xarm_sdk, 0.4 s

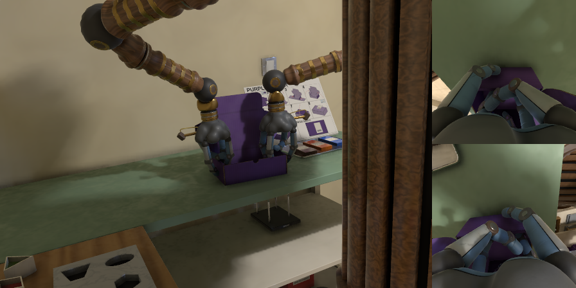R 637 -47 891, -1 -4 -100, -61 79 -2, 0, tips 0 34 119, 15 -8 179, -1 42 178, -38 7 181. L 659 187 890, 0 -7 -100, 70 71 -5, 0, tips 0 -36 120, 20 -4 181, -7 -14 177, -19 -1 180. Base. Camera -524 498 1299, 94 -25 -25, -28 -96 -9
right.set_servo_cartesian([637.4, -47.0, 891.2, -178.8, -1.9, -142.2])
right.set_gripper_position(0)
right.move_thumb(0.0, 33.7, 119.4)
right.move_index(15.1, -8.3, 179.3)
right.move_middle(-0.6, 42.5, 178.0)
right.move_ring(-38.0, 7.2, 181.2)
left.set_servo_cartesian([659.5, 187.2, 889.7, -177.2, 2.7, 135.2])
left.set_gripper_position(0)
left.move_thumb(0.0, -35.9, 119.8)
left.move_index(20.0, -4.2, 181.5)
left.move_middle(-7.4, -13.6, 176.5)
left.move_ring(-19.0, -1.5, 179.5)
base.move(0.0, 0.0, 0.0)

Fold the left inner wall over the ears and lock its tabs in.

right.set_servo_cartesian([637.1, -46.5, 890.8, -178.7, -1.8, -142.1])
right.move_thumb(0.0, 31.5, 114.4)
right.move_index(15.1, -8.2, 179.3)
right.move_middle(2.9, 40.6, 181.2)
right.move_ring(-41.5, 7.2, 182.1)
left.set_servo_cartesian([658.5, 187.1, 885.8, -177.3, 2.7, 135.4])
left.move_thumb(0.0, -29.7, 124.8)
left.move_index(14.5, -6.3, 179.0)
left.move_middle(-6.4, -5.0, 172.6)
left.move_ring(-11.1, 2.0, 175.2)
